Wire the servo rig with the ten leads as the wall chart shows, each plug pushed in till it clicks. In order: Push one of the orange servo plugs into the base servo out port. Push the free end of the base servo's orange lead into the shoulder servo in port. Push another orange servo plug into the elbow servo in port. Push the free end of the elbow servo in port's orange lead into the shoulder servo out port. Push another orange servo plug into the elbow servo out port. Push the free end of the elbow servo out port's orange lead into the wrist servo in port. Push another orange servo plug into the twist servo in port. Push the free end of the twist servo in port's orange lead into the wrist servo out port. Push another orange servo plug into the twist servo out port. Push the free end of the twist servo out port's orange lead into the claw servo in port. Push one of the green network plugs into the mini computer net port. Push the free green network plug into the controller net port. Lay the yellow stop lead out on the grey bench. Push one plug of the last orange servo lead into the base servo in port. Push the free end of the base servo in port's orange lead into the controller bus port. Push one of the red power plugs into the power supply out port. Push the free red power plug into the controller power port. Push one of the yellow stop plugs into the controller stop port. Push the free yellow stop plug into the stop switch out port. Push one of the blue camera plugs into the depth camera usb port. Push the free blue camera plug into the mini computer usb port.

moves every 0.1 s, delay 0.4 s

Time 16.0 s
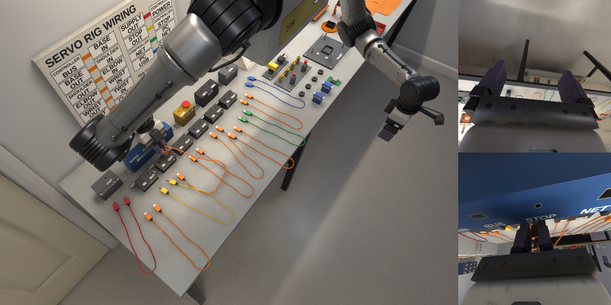C559 R440731390537588471562500579015e429639340 L636706397500600500438500421094e610665474

R500508500
hold
hold
hold
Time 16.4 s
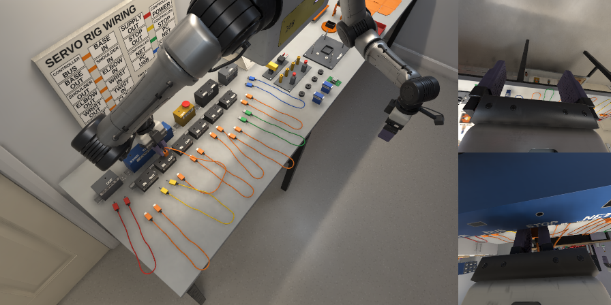C559 R440733390538588471562500579015e429640341 L636706396500600500438500421094e610665474

R500502500501500501515
R500501500501500501507
R500500500
R500500500500500501500
hold
R500500500
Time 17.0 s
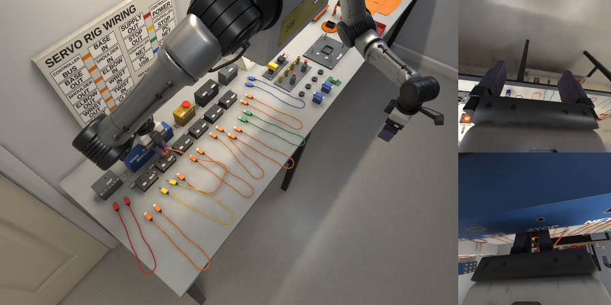C559 R440734390538588471562500579015e429640342 L636706397500600500438500421094e610665474

hold
hold
R500497500502500502500
R500492500504500505500
